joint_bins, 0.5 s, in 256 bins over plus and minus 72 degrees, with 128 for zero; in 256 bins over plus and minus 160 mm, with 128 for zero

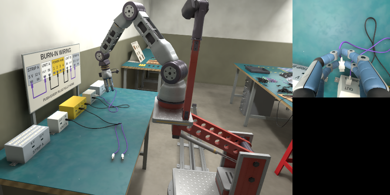R joints 26 38 107 -10 45 -121, 715 -249 85, -21 -3 -98, -21 98 1, 0, tips 19 -4 146, 18 6 148, -18 15 146, -18 -13 146. Torso joints 409. Base. Camera 363 1203 570, 5 -94 -34, -99 -8 6

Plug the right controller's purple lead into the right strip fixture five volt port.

143 146 100 130 141 136 1 128 128 128 128 128 128 128 128 128 128 128 128 128 128 128 128
